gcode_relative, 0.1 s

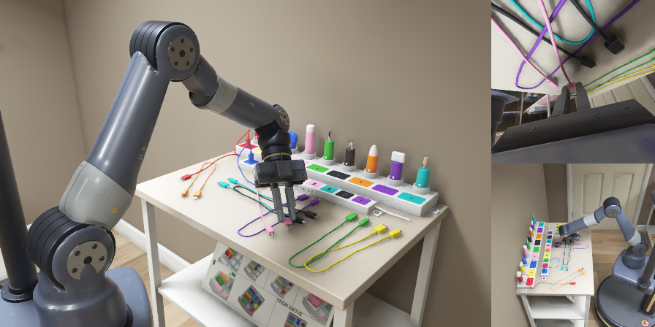R 485 81 36, -8 -64 -77, 99 -12 0, 15. Base. Camera 151 -653 481, 29 88 -37, 95 -31 0

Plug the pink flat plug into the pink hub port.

G91 G1 X1.8 Y2.0 Z8.0 A2.2 B-0.1 C1.0 S0.0
